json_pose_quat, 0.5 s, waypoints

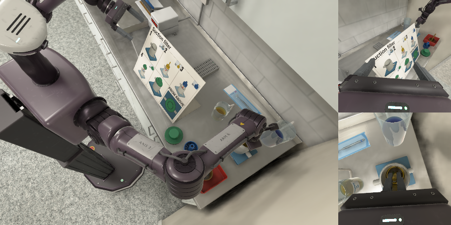R 475 -633 111, 31 -19 -93, -52 -85 0, 11. L 473 56 312, 32 -78 -54, -93 -35 -5, 110. Base. Camera 39 -499 900, 34 25 -91, 66 -75 4
{"right": {"position": [0.475, -0.633, 0.111], "rotation": [0.051, 0.946, -0.266, 0.177], "gripper": 0.011}, "left": {"position": [0.473, 0.056, 0.312], "rotation": [0.257, 0.715, -0.507, 0.407], "gripper": 0.110}, "base": [0.000, 0.000, 0.000]}

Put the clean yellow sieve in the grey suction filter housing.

{"right": {"position": [0.474, -0.632, 0.110], "rotation": [0.051, 0.947, -0.265, 0.176], "gripper": 0.036}}
